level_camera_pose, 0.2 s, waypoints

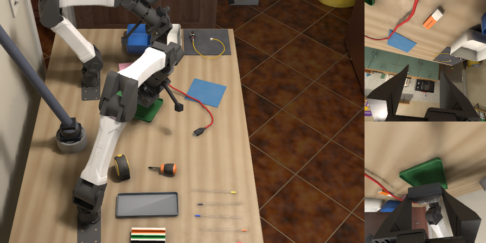R -88 1307 1321, -44 83 33, -58 2 -81, 70. L -51 1226 1535, 67 74 7, -11 0 99, 75. Camera 2232, 1 73 68, 100 -2 0
R478827580456583533442502419070 L487807634567574507489500599075

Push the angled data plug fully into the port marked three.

R475830581449581528451500413060 L487806634567574507489500599075
